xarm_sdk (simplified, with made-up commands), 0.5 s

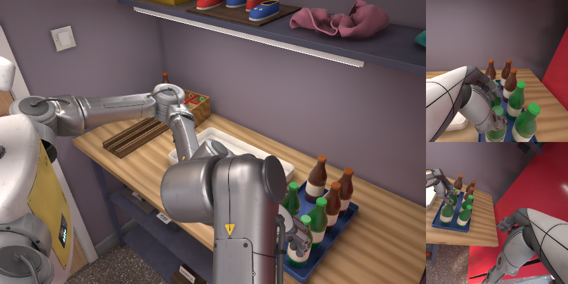R 482 -279 1215, 0 0 -100, 100 0 0, 104, tips 9 -10 133, 25 112 135, 7 113 135, -11 113 131. L 658 -55 1065, 37 -49 -79, -81 -58 -2, 40, tips 14 -23 134, 25 -78 135, 7 -79 135, -11 -44 71. Base. Camera 302 -557 1694, 26 76 -60, 94 -34 -2
right.set_servo_cartesian([481.7, -278.7, 1215.0, -179.9, -0.1, 90.0])
right.set_gripper_position(850)
right.move_thumb(8.8, -10.0, 133.1)
right.move_index(24.9, 112.2, 134.9)
right.move_middle(6.5, 112.7, 135.3)
right.move_ring(-11.4, 113.1, 131.3)
left.set_servo_cartesian([658.2, -54.6, 1064.7, -178.4, -37.9, -55.5])
left.set_gripper_position(324)
left.move_thumb(14.0, -22.7, 133.9)
left.move_index(25.4, -78.5, 135.3)
left.move_middle(6.8, -78.5, 135.3)
left.move_ring(-10.7, -43.6, 71.4)
base.move(0.0, 0.0, 0.0)

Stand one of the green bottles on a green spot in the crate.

right.set_servo_cartesian([481.8, -278.5, 1215.0, -179.9, 0.0, 90.0])
left.set_servo_cartesian([658.3, -55.6, 1027.2, -178.4, -38.0, -55.5])
left.set_gripper_position(247)
left.move_thumb(15.0, -26.8, 133.9)
left.move_index(25.3, -72.8, 135.3)
left.move_middle(6.8, -73.5, 135.3)
left.move_ring(-10.7, -43.7, 70.8)
base.move(0.0, 0.1, 0.0)
